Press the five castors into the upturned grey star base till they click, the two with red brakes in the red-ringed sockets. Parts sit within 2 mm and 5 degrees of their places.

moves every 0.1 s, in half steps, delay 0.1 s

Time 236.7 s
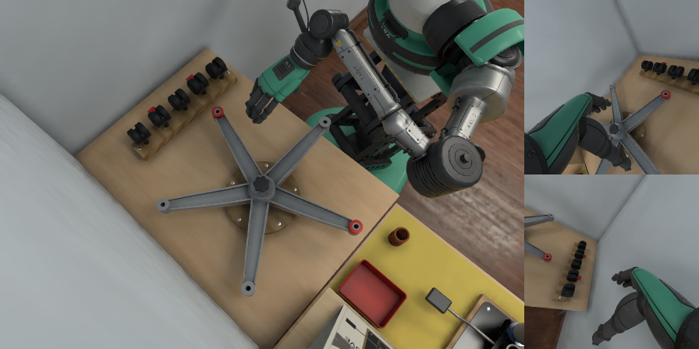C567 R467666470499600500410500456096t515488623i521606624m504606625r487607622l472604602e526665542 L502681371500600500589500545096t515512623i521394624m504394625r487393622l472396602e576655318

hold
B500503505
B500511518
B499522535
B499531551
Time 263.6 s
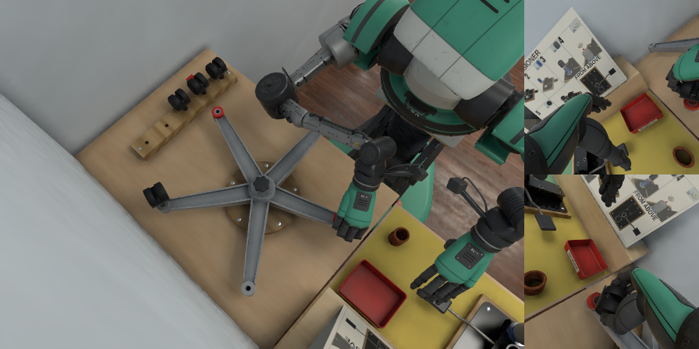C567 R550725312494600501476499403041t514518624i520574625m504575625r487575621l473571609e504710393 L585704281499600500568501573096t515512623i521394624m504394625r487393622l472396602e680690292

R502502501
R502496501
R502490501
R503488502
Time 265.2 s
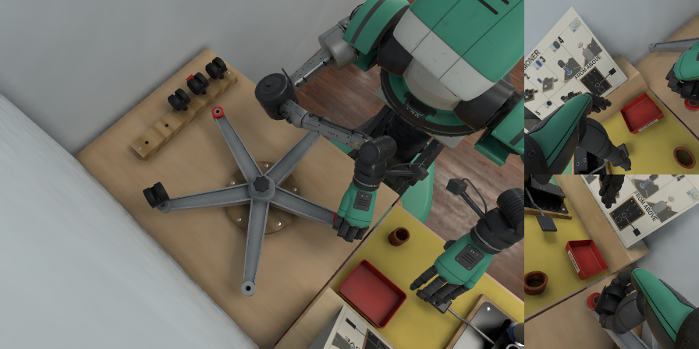C567 R550724312495600501477500403048t514516624i521578625m504578626r487578622l473573609e505710393 L585704281499600500568500573096t515512623i521394624m504394625r487393622l472396602e680690292

Rt500492500m500509500r500510500l501511501
Ri500505500m500505499r500505500
Rt500499500i500499500m500501499l500503500
R500492500r500499500
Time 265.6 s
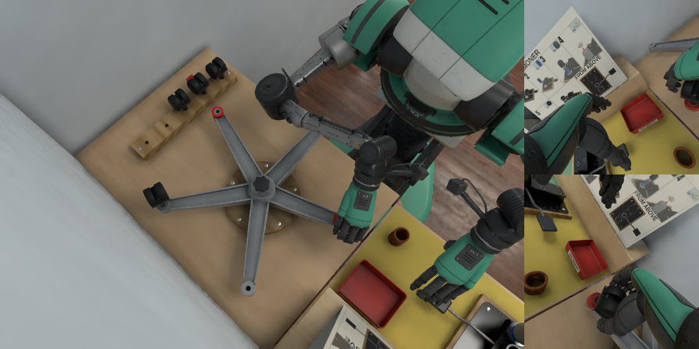C567 R550725312495600502477500403066t515507624i521588626m504587626r487588622l473587610e505710393 L585704281499600500568500573096t515512623i521394624m504394625r487393622l472396602e680690292

R500476500m500499500
R497458501
R495442504
R481436517502502501500l500501500
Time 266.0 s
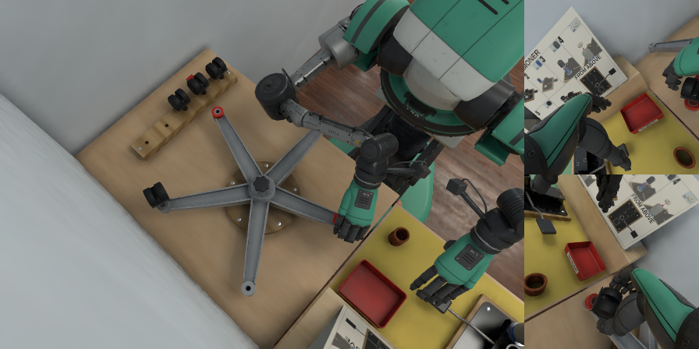C567 R550720312495600501477500403064t515507624i521587626m504586625r487587622l473588610e505708392 L585704281499600500568500573096t515512623i521394624m504394625r487393622l472396602e680690292

R456432535500504500500e477466523
R433442554500506500500e457458556
R422456565500508500500e452464576
R416470571501510498500
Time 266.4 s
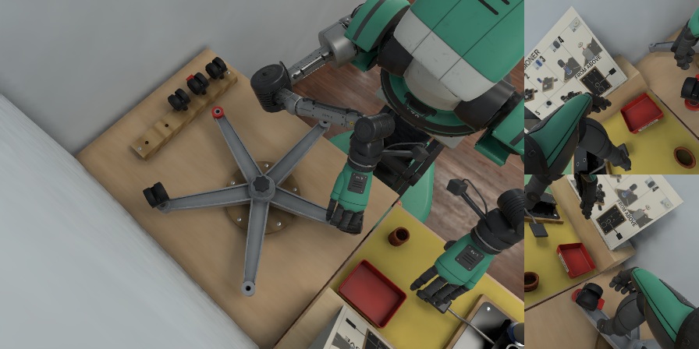C567 R542708318495600501474500403064t515507624i521587626m504586625r487587622l473588610e500701396 L585704281499600500568500573096t515512623i521394624m504394625r487393622l472396602e680690292

R415480573501512498500
R413488572501512498500
R413494572500512500500
R413496572500512500500
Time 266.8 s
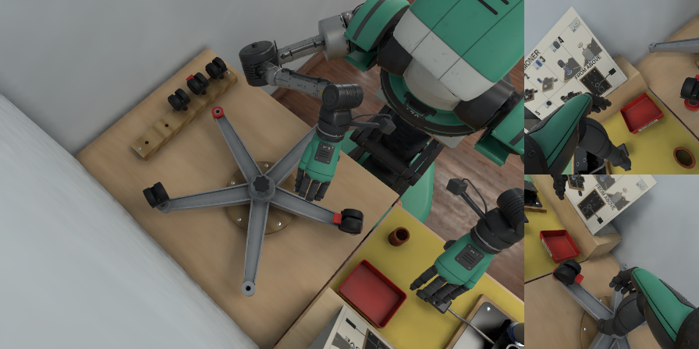C567 R525703333496600501467500406064t515507624i521587626m504586625r487587622l473588610e493700414 L585704281499600500568500573096t515512623i521394624m504394625r487393622l472396602e680690292

R412500574501512498500
R412504574501512498500
R414508575501512498500e506492611
R415508573500510500500e515486609
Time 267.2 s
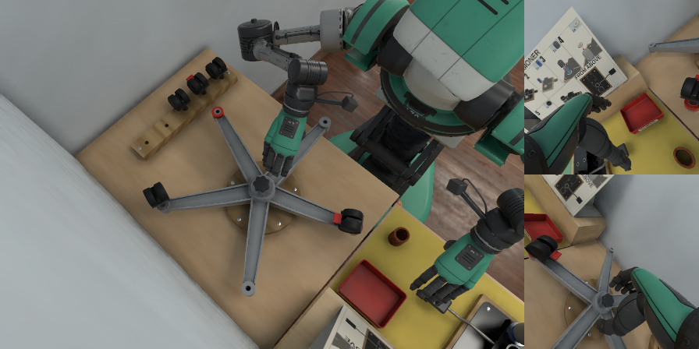C567 R510703346497600501460500408064t515507624i521587626m504586625r487587622l473588610e491701436 L585704281499600500568500573096t515512623i521394624m504394625r487393622l472396602e680690292

R413510572500512500500
R413512572501512498500
R415516573501512498500
R415516573500512500500
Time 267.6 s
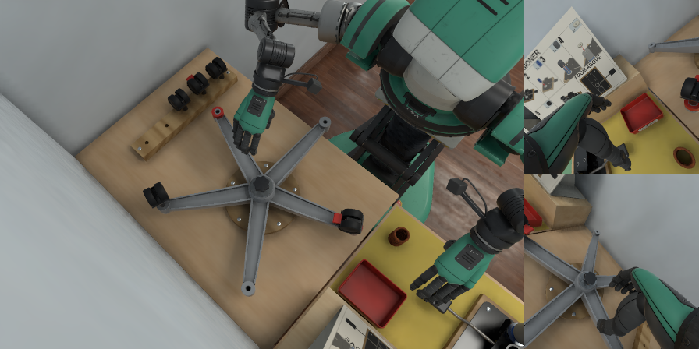C567 R492705361497600501453500412064t515507624i521587626m504586625r487587622l473588610e496698458 L585704281499600500568500573096t515512623i521394624m504394625r487393622l472396602e680690292

R415518573500512500500
R415520573499512497500
R415522573499512497500
R416524571498512499500
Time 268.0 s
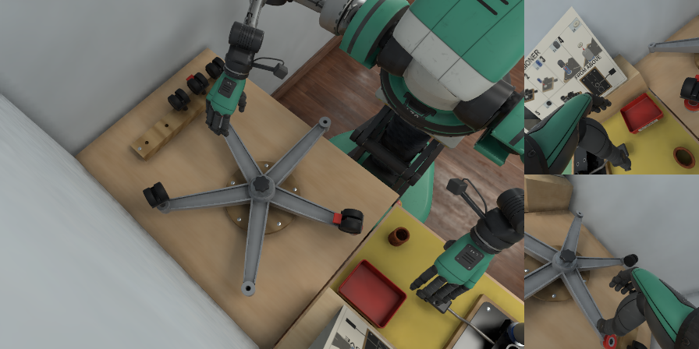C567 R473709378498600501445500416064t515507624i521587626m504586625r487587622l473588610e505689475 L585704281499600500568500573096t515512623i521394624m504394625r487393622l472396602e680690292

R416526571500512500500
R416528571500512500500
R416528571500512500500
R417532569500512500500
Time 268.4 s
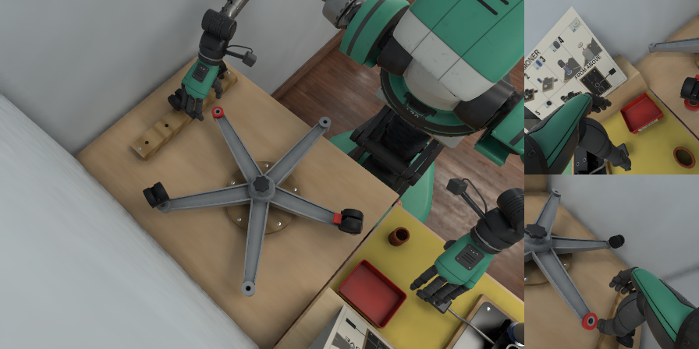C567 R458713390499600501439501420064t515507624i521587626m504586625r487587622l473588610e512680483 L585704281499600500568500573096t515512623i521394624m504394625r487393622l472396602e680690292

R419534570500510500500
R423538568500510500500
R428538562500508500500
R442536547
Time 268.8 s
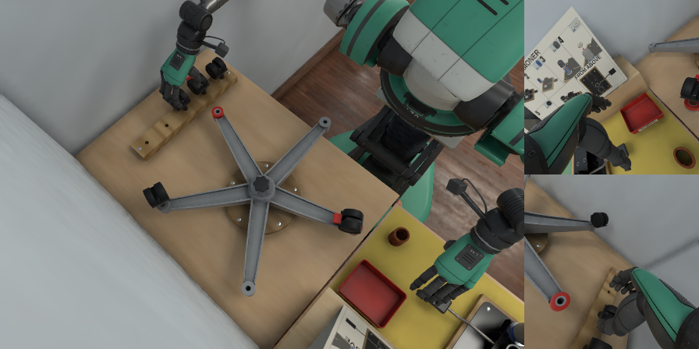C567 R439721406500600501433501426064t515507624i521587626m504586625r487587622l473588610e514679484 L585704281499600500568500573096t515512623i521394624m504394625r487393622l472396602e680690292

R460530532500502500500
R480522518
R493510508
hold
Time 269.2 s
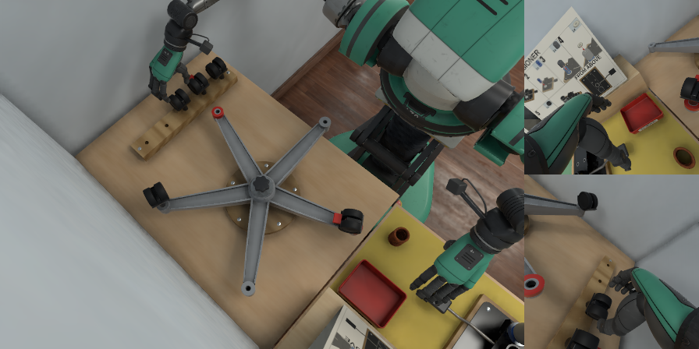C567 R430727414501600500431501427064t515507624i521587626m504586625r487587622l473588610e512681483 L585704281499600500568500573096t515512623i521394624m504394625r487393622l472396602e680690292

hold
R498512499499500502500
R496528500
R497540501
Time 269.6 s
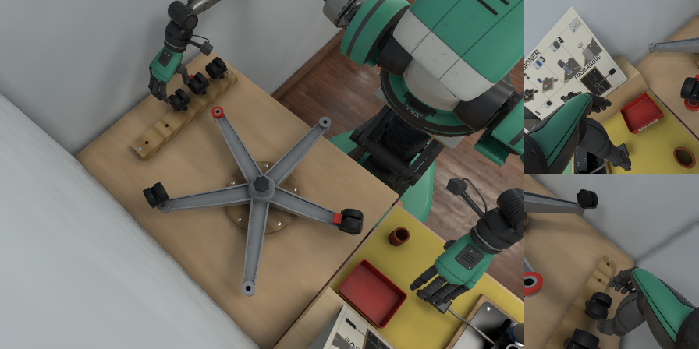C567 R430728414500600500431500428064t515507624i521587626m504586625r487587622l473588610e512681483 L585704281499600500568500573096t515512623i521394624m504394625r487393622l472396602e680690292

R498544499t500503500i500498500m500497500r500498500l499500500
R500544500t500505500i500496500m500495500r500496500l500498500
R500538500t500505500i500496500m500495500r500496500l500498500
R502530501t500505500i500496500m500495500r500495500l500500499
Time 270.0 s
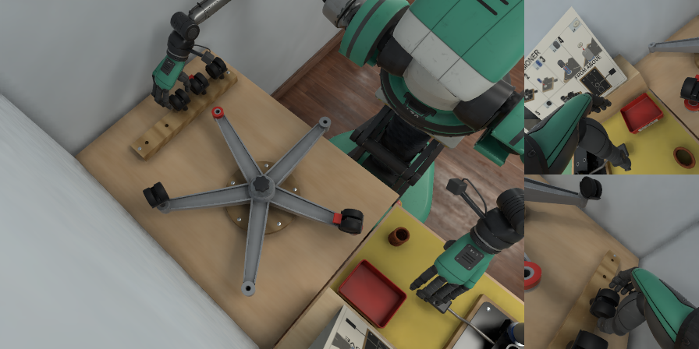C567 R429738414500600500431500427058t515510624i521584626m504583625r487584622l473585610e512681482 L585704281499600500568500573096t515512623i521394624m504394625r487393622l472396602e680690292

R502524501t500504500i500495500m500495500r500495500
Rt500504500i500495500m500495500r500495500l499503498
R500504500t500504500i500495500m500495500r500495500l499508498
Rt500504500i500495500m500495500r500494500
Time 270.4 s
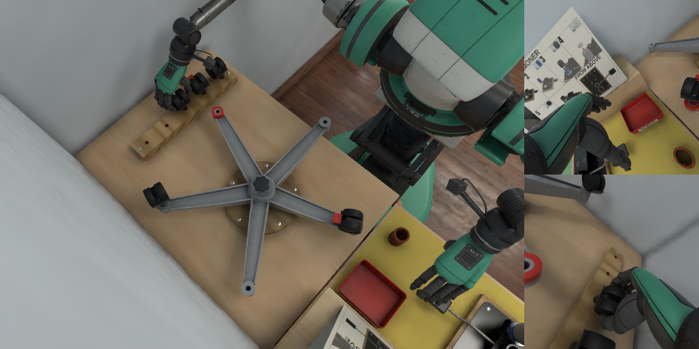C567 R429742414500600500431500427048t515515624i521578626m504577625r487579622l474583611e511682482 L585704281499600500568500573096t515512623i521394624m504394625r487393622l472396602e680690292

Rt500499500i500494500m500501500r500494500
Rt499500500i500499500m500499500r500494499
Rt501520496i500491498m500495498r500497499
Rt503540488i500482495m500489497r500495499l500498501
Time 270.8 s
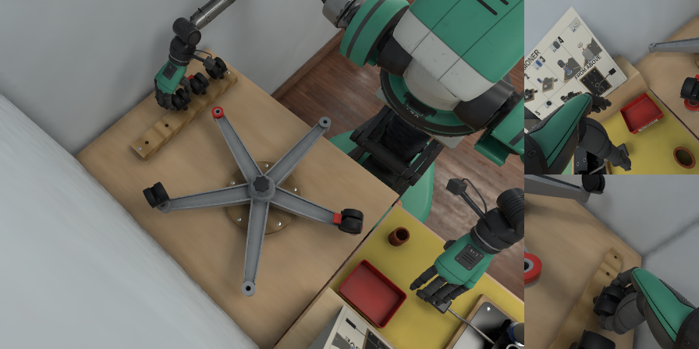C567 R429742414500600500431500427046t515514624i521575626m504576625r487573622l472590609e511682482 L585704281499600500568500573096t515512623i521394624m504394625r487393622l472396602e680690292

R500490500t505552479i499474492m500486496r501494499
R500474500t504549479
R501454494t504549479i499472491m501485496r501493498l500498500
R504438486r501492498
